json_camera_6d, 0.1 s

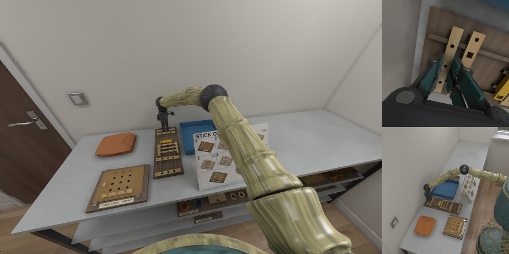R -206 14 1036, -1 80 60, 19 59 -79, 17. Base. Camera 1502, 0 -80 -60
{"arm": {"position": [-0.206, 0.014, 1.036], "rotation": [0.981, -0.109, 0.158, 0.192, 0.586, -0.787], "gripper": 0.017}, "base": [0.000, 0.000, 0.000]}

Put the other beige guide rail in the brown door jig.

{"arm": {"position": [-0.206, 0.007, 1.031], "rotation": [0.981, -0.109, 0.159, 0.192, 0.587, -0.787], "gripper": 0.000}, "base": [0.000, 0.000, 0.000]}
